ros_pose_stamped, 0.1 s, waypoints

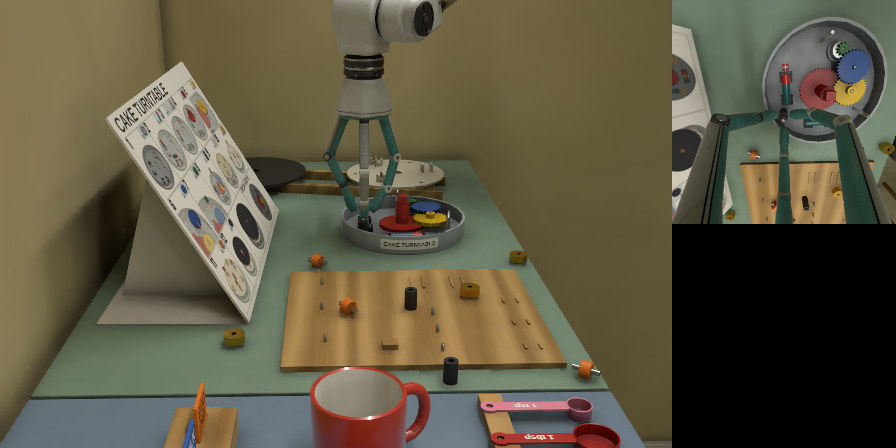R 431 -494 58, 0 0 -100, -60 80 0, 23, tips 0 -18 199, 15 8 199, -17 10 200. Base. Camera 910 558 459, -36 -87 -35, -92 38 -1
pose: {position: {x: 0.4315, y: -0.4941, z: 0.0579}, orientation: {x: -0.313, y: 0.950, z: 0.001, w: 0.002}}
gripper: {position: 0.0232}
thumb: {thumb_x: 0.0000, thumb_y: -0.0175, thumb_z: 0.1993}
index: {index_x: 0.0147, index_y: 0.0080, index_z: 0.1995}
middle: {middle_x: -0.0168, middle_y: 0.0102, middle_z: 0.1996}
base: {forward: 0.0000, left: 0.0000, turn_left: 0.000}

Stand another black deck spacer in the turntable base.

pose: {position: {x: 0.4315, y: -0.4941, z: 0.0659}, orientation: {x: -0.314, y: 0.949, z: 0.001, w: 0.001}}
gripper: {position: 0.0251}
thumb: {thumb_x: 0.0000, thumb_y: -0.0190, thumb_z: 0.1993}
index: {index_x: 0.0167, index_y: 0.0090, index_z: 0.1995}
middle: {middle_x: -0.0163, middle_y: 0.0093, middle_z: 0.1996}
base: {forward: 0.0000, left: -0.0002, turn_left: 0.000}
